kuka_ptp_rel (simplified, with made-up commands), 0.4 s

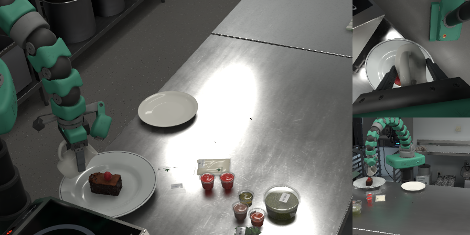R joints 55 14 6 21 -16 19 -64, 289 -508 105, -9 -2 -100, -19 98 -1, 75. Torso joints 399. Camera 286 -1801 1140, 18 78 -60, 95 -29 -9

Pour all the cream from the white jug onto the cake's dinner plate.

PTP_REL {A1 0.00, A2 -0.01, A3 -0.04, A4 0.03, A5 0.04, A6 -0.02, A7 0.05}
GRIP(64.5)
